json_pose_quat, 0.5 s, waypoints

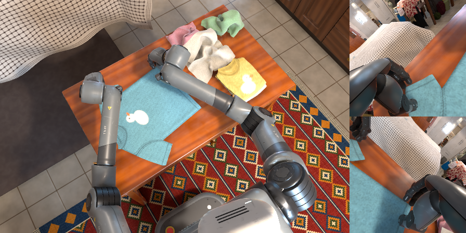R 710 -164 799, 0 0 -100, 98 18 0, 29, tips 17 24 123, 26 70 125, 6 70 125, -15 70 121. L 740 78 797, 0 0 -100, -99 17 0, 33, tips 17 -22 123, 26 -72 124, 6 -72 124, -15 -73 121. Base. Camera 143 74 1834, 32 -17 -93, -50 -87 -1
{"right": {"position": [0.710, -0.164, 0.799], "rotation": [0.001, 0.639, 0.769, -0.002], "gripper": 0.029, "thumb": [0.017, 0.024, 0.123], "index": [0.026, 0.070, 0.125], "middle": [0.006, 0.070, 0.125], "ring": [-0.015, 0.070, 0.121]}, "left": {"position": [0.740, 0.078, 0.797], "rotation": [0.002, -0.645, 0.764, -0.001], "gripper": 0.033, "thumb": [0.017, -0.022, 0.123], "index": [0.026, -0.072, 0.124], "middle": [0.006, -0.072, 0.124], "ring": [-0.015, -0.073, 0.121]}, "base": [0.000, 0.000, 0.000]}

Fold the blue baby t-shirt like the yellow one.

{"right": {"position": [0.712, -0.163, 0.780], "gripper": 0.030, "thumb": [0.017, 0.023, 0.123], "index": [0.025, 0.070, 0.125]}, "left": {"position": [0.741, 0.077, 0.778], "index": [0.026, -0.071, 0.125], "ring": [-0.015, -0.072, 0.121]}}
